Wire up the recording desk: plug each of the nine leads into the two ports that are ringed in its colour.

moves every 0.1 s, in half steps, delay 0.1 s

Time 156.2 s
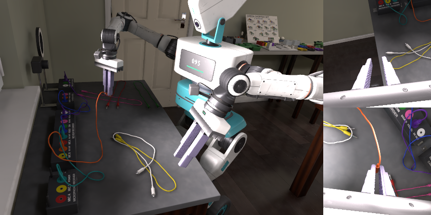C529 R440629509493599488415500553011e453563595 L524617382459591488471500596030e625561408

R377484548459522532500
R374488546459522534500
R372492545462522535500
R374496544464520535500
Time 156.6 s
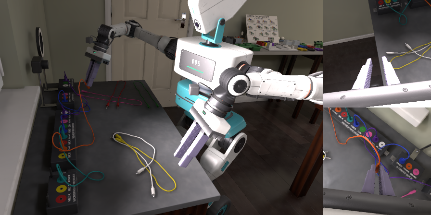C529 R412625519466585461425500566011e462578617 L524617382459591488471500596030e625561408

R380502540468520533500
R389508534471518532500
R401520521479514525500
R419532511485510516500
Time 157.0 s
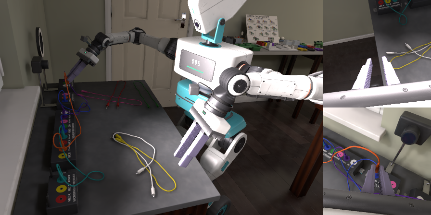C529 R387626527441564450435500576011e467585623 L524617382459591488471500596030e625561408

R453554505493504509500
R488568502
R512564508
R523552517
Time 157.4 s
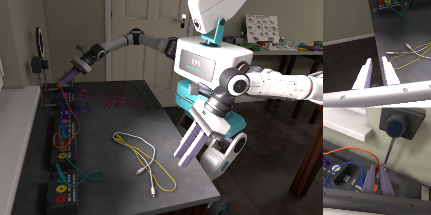C529 R379638529436557448437499577011e466586622 L524617382459591488471500596030e625561408

R527536520
R521520516
R512510508
hold
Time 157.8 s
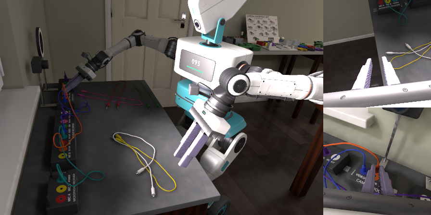C529 R383645532436558449437500577011e470588625 L524617382459591488471500596030e625561408

hold
R500500500
hold
R500506500
R501510502
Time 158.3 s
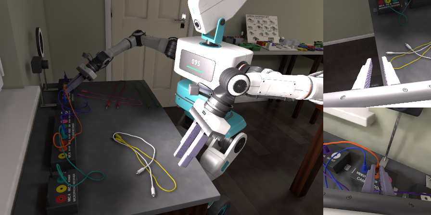C529 R384646532437558449437500577011e470588625 L524617382459591488471500596030e625561408

R501514502
R501518502
R501520502
R501526504
